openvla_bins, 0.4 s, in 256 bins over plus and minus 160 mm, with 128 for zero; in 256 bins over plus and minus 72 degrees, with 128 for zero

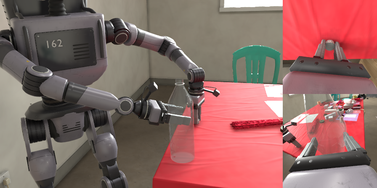R 143 75 1047, 97 17 20, 14 31 -94, 85. L 249 116 1372, 6 95 32, -48 30 -82, 31. Camera 583, -5 -94 -32

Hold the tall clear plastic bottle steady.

128 128 128 128 128 128 224 128 132 129 128 128 128 56
